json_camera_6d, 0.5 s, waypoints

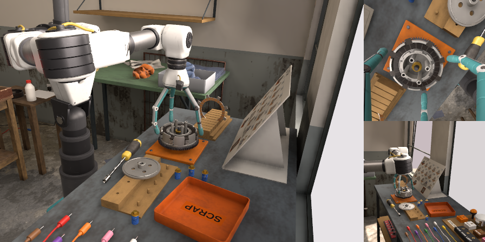R -29 19 965, -6 91 40, -93 -20 31, 138, tips 0 -98 199, 56 32 200, -56 32 200. Base. Camera 482, 4 -92 -40
{"arm": {"position": [-0.029, 0.019, 0.965], "rotation": [-0.359, 0.354, -0.864, -0.931, -0.196, 0.307], "gripper": 0.138, "thumb": [0.000, -0.098, 0.199], "index": [0.056, 0.032, 0.200], "middle": [-0.056, 0.032, 0.200]}, "base": [0.000, 0.000, 0.000]}

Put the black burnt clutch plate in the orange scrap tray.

{"arm": {"position": [-0.029, 0.026, 0.968], "rotation": [-0.359, 0.356, -0.863, -0.931, -0.198, 0.306], "gripper": 0.125, "thumb": [0.000, -0.100, 0.197], "index": [0.046, 0.026, 0.200], "middle": [-0.046, 0.027, 0.200]}, "base": [0.000, 0.000, 0.000]}
